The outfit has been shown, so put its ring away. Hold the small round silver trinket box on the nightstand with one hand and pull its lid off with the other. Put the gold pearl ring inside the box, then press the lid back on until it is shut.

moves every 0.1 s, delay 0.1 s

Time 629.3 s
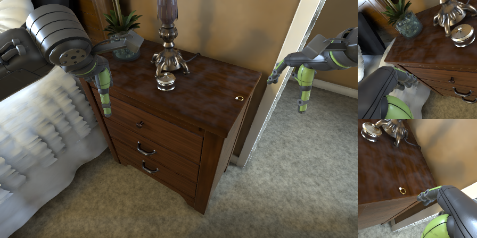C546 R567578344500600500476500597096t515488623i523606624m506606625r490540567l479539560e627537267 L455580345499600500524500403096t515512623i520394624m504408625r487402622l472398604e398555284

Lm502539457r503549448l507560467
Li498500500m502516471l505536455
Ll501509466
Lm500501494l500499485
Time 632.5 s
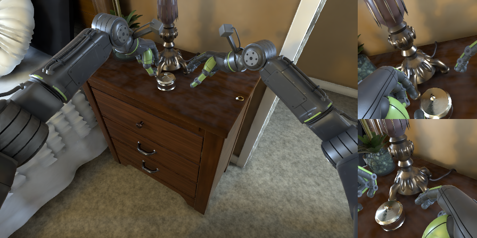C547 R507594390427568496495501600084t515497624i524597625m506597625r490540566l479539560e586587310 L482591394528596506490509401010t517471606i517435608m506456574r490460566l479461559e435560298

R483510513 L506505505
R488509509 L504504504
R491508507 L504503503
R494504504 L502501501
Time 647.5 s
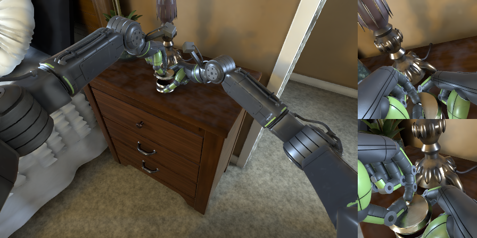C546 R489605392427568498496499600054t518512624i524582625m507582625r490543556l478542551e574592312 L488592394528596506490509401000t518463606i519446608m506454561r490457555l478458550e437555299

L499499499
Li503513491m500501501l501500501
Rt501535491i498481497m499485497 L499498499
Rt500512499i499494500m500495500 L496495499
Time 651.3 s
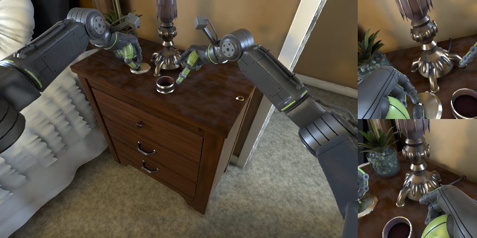C546 R499591392433574497496500600070t515488623i515604624m506544574r490540566l478539559e581583314 L467588396528596506490509401000t518464606i519446608m506455562r490456555l478458550e427553297

R512495496500502496500t500516501i500488501
R519493494500503494500t500515499i500488501
R523494493499504493500t500512494i500490496
R525496491499504492500t500511487i500490488
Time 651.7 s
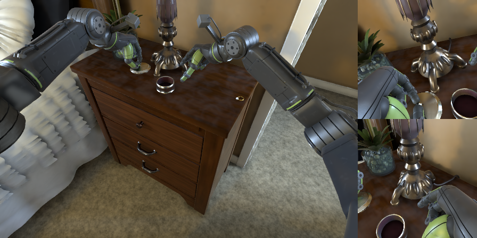C547 R505590391437578499499500600051t515502624i515592626m506544574r490540566l478539559e584582313 L467588396528596506490509401000t518464606i519446608m506455562r490456555l478458550e427553297

R527499491499504491500t501510485i501488483
R528503491498505490500t501511489i501490487
R527506490498505490500t500505494i501492493
R527507490499504490500i500498499
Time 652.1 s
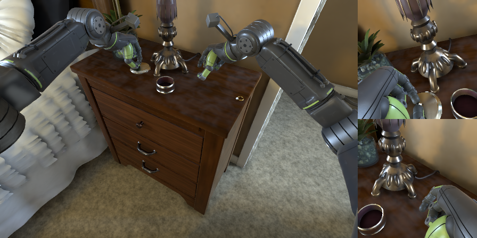C546 R517591388448585502507502600029t516516609i516577609m506544574r490540566l478539559e591579311 L467588396528596506490509401000t518464606i519446608m506455562r490456555l478458550e427553297

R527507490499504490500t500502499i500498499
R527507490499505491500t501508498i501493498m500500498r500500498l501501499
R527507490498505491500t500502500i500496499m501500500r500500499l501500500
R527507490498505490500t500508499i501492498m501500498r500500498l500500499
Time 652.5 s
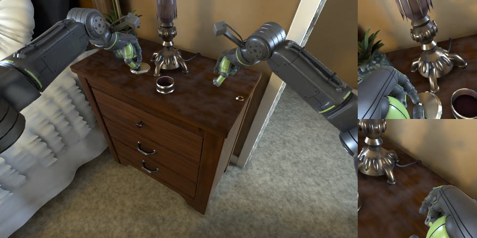C546 R532595383463593504515502599018t517523605i517570606m506544573r490540565l479539559e599577306 L466588396528596506490509401000t518464606i519446608m506455562r490456555l478458550e427554297

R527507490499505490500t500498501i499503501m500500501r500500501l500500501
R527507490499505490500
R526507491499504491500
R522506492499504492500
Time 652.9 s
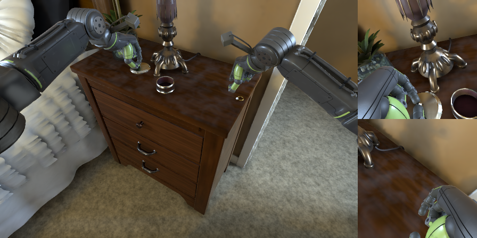C546 R544599379477597505523501597020t517522606i517571607m506544574r490540566l479539559e604576302 L466588396528596506490509401000t518464606i519446608m506455562r490456555l478458550e427554297

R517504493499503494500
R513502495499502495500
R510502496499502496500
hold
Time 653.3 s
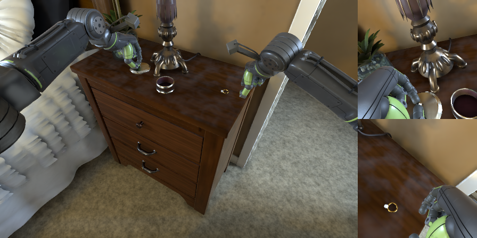C546 R552602377486599504528500596021t517522606i517572607m506544574r490540566l479539559e607575300 L466588396528596506490509401000t518464606i519446608m506455562r490456555l478458550e427554297

hold
hold
R497499501500496500500
R494499504500492500500e500497501
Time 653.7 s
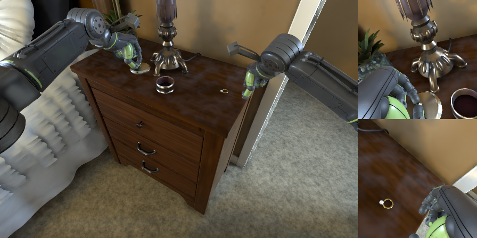C546 R553602377487599504527500596021t517522606i517572607m506544574r490540566l479539559e607575300 L466588396528596506490509401000t518464606i519446608m506455562r490456555l478458550e427554297

R492498507501488500500
R490498508501485500500
R488499509500483500500
R487498510500482500500
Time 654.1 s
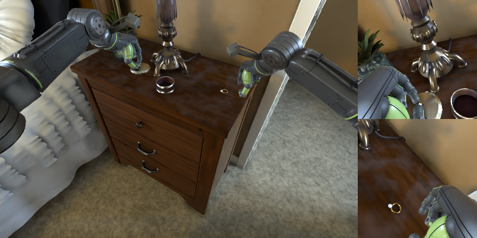C546 R549602380487599501508500600021t517522606i517572607m506544574r490540566l479539559e606574301 L466588396528596506490509401000t518464606i519446608m506455562r490456555l478458550e427554297

R487498510500482500500
R488498510501482501500
R489499508501485501500
R492499506500488500500
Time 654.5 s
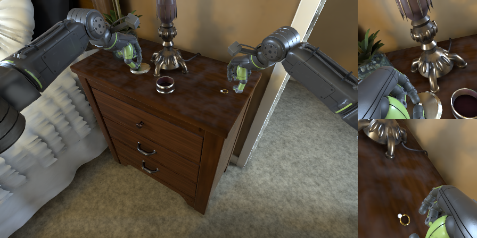C546 R544602385486599497478500598021t517522606i517572607m506544574r490540566l479539560e601575305 L466588396528596506490509401000t518464606i519446608m506455562r490456555l478458550e427554297

R493498504500491500500
R495498503501494500500
R497498501501497500500
R499498499500499500500
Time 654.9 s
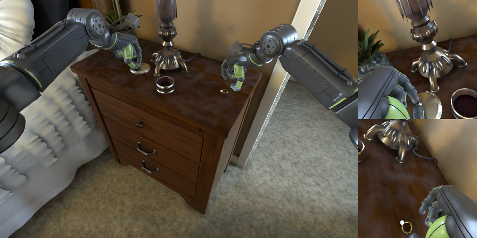C546 R541602387487599496468500595021t517522606i517572607m506544574r490540566l479539560e599575307 L466588396528596506490509401000t518464606i519446608m506455562r490456555l478458550e427554297

hold
hold
R499505499
R498511498
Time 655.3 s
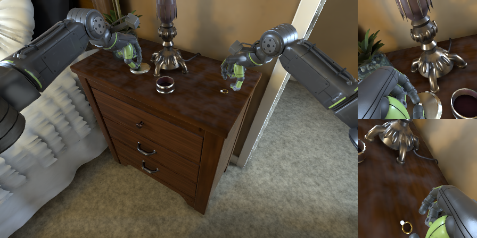C546 R542602387487599496468500595021t517522606i517572607m506544574r490540566l479539560e599575307 L466588396528596506490509401000t518464606i519446608m506455562r490456555l478458550e427554297

R497514497
R497513498
R498511498
R499508498
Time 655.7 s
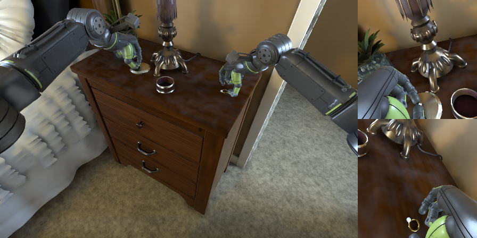C546 R541609387487599495468500595021t517522606i517572607m506544574r490540566l479539560e599577306 L466588396528596506490509401000t519464606i519446608m506455562r490456555l478458550e427554297

R500505499
R499504499
R499502499
hold
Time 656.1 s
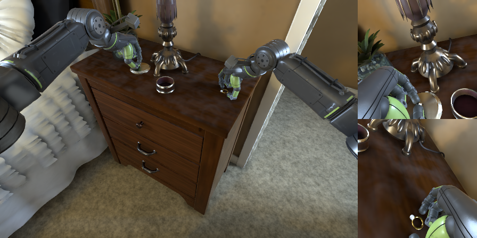C546 R540611387487599496468500595021t516522606i517572607m506544574r490540566l479539560e599579305 L466588396528596506490509401000t519464606i519446608m506455562r490456555l478458550e427554297

hold
R499501499
R500503499
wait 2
Rt500499501i500501501
hold
Rt501504501i501496501
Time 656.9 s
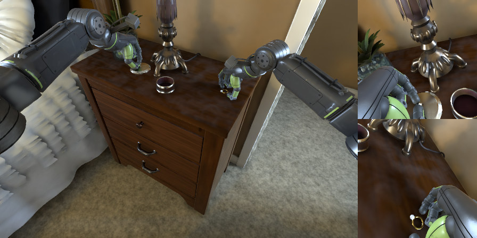C546 R541611387487599496468500595021t517521606i517572607m506544574r490540566l479539560e599579306 L466588396528596506490509401000t518464606i519446608m506455562r490456555l478458550e427554297

R499502499
R499501500i500495500 Lt501486491i502512493
Rt500503500i500495500
Rt500503500i500495500
Rt500503500i501495500
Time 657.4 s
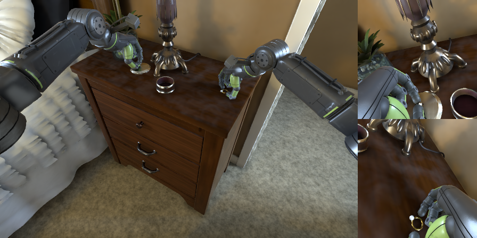C546 R540611387487599495468500595015t517525606i517566608m506544574r490540566l479539560e599579306 L466588396528596506490509401000t518464605i521446608m506455562r490456555l478458550e427554297

Rt500503500i500495500
Rt500504500i500495500
Rt500504500i500495500
Rt500500499i500499500
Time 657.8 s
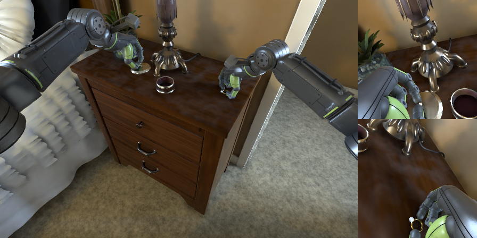C546 R540611387487599496468500595009t517528606i518561608m506544574r490540566l479539560e599579306 L466588396528596506490509401000t518464605i521446608m506455562r490456555l478458550e427554297

Rt500502499i500497498m500500498r500500498l500500499
Rt500503499i501497498m500500497r500500497l500500497
Rt500504499i501496498m500500497r500500497
Rt500503499m500500497r500500497l501501497
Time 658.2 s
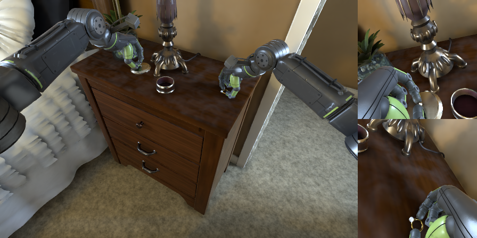C546 R540611387487599496468500595008t518529606i518562608m506544572r490540564l479539557e599579306 L466588396528596506490509401000t518464605i521446608m506455562r490456555l478458550e427554297

Rm500500497r500500497
Rm500500497r500500497l500501498
Lt503486491
Rm500500497r500501498l500500498
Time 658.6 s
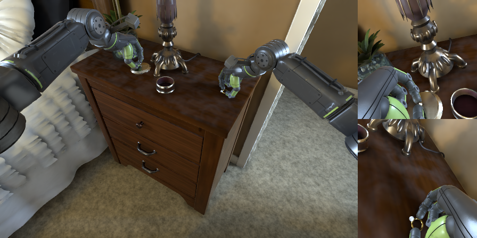C546 R540611387487599496468500595008t518530606i518562608m506544568r490540560l479540555e599579306 L466588396528596506490509401000t518464605i521446608m506455562r490456555l478458550e427554297

hold
hold
R499498499m500501499r499501499l500501499
R499494499
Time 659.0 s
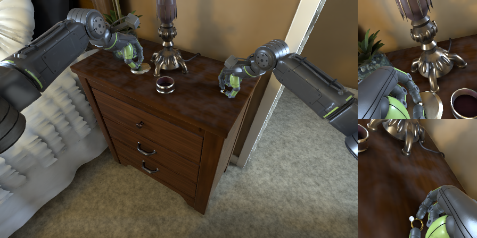C546 R540611387487599496468500595008t518530606i518562608m506544565r490541559l479540553e599579306 L466588396528596506490509401000t519464605i521446608m506455562r490456555l478458550e427554297

R500489499500500501500
R500484499500500502500
R498481499500501502500
R493479499500501503500
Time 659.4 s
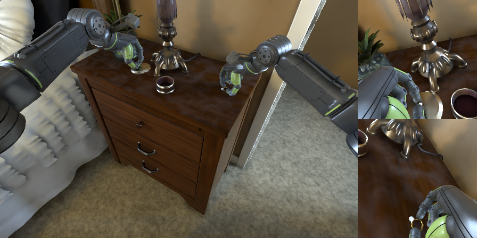C546 R540607387485599495468500595008t518530607i518562608m506545565r490542558l478541552e599577306 L466588396528596506490509401000t519464605i521446608m506455562r490456555l478458550e427554297

R481481500499503507500
R469486502498504512500e488500509
R461489503498505514500
R459491502498505514500
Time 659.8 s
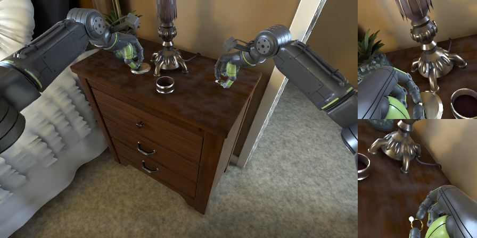C546 R532600387475597494472498596008t518530607i518562608m506545565r490542558l478541552e596576308 L466588396528596506490509401000t519464605i521446608m506455562r490456555l478458550e427554297

R458493501498505514500
R458493502498505514500
R458493502499505514500
R459494502499505513500
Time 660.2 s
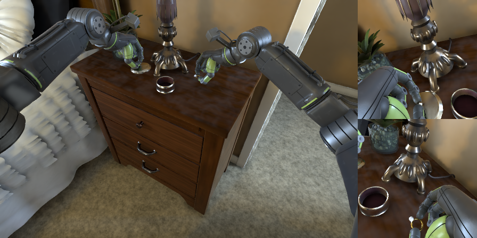C546 R511596389452587494481497598008t518530607i518562608m506545565r490542558l478541552e586581313 L466588396528596506490509401000t519464605i521446608m506455562r490456555l478458550e427553297

R461497502498505512500
R463501503498504511500
R470504503499503508500
R477505503500503506500
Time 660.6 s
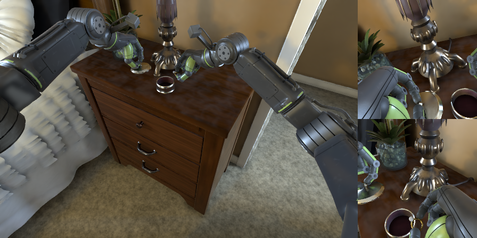C546 R494596390437577495488497599008t518530607i518562608m506545565r490542558l478541552e576585315 L467588396528596506490509401000t519464605i521446608m506455562r490456555l478458550e427553297

R483504502500502504500
R487503501500501503500
R492501500
hold
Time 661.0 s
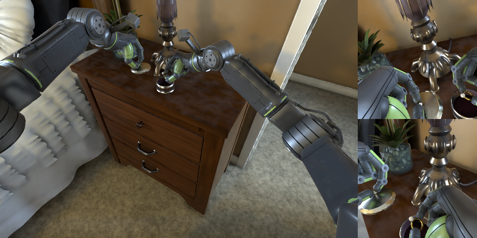C546 R487598391432573496491497599008t518530607i518562608m506545565r490542558l478541552e572587315 L467588396528596506490509401000t519464605i521446608m506455562r490456555l478458550e427553297

R500499499
hold
Lt504486492i501513492
hold
R499501499
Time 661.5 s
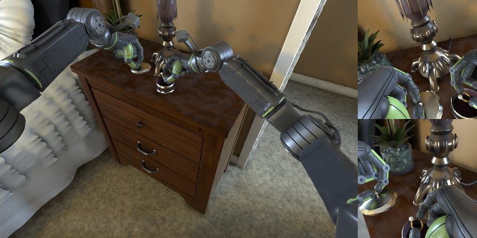C546 R486598392432573496491497600008t518530607i518562608m506545565r490542558l478541552e572587315 L467588396528596506490509401000t519464606i520446608m506455562r490456555l478458550e427553297

R497505499 Li503511493
R495508498
R495508498
R496507499
